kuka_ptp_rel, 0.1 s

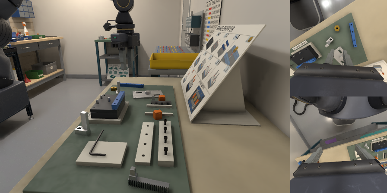R joints -48 -4 -9 113 -16 84 43, 273 -120 320, 0 0 -100, 0 100 0, 110. L joints 32 22 1 97 -22 52 -39, 404 451 120, 1 -1 -100, 34 94 -1, 28. Torso joints 535. Base. Camera 693 -208 266, -29 89 -36, 95 31 -1

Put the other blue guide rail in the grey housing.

L: PTP_REL {A1 1.90, A2 1.47, A3 -1.47, A4 -2.01, A5 1.64, A6 -0.61, A7 2.22}
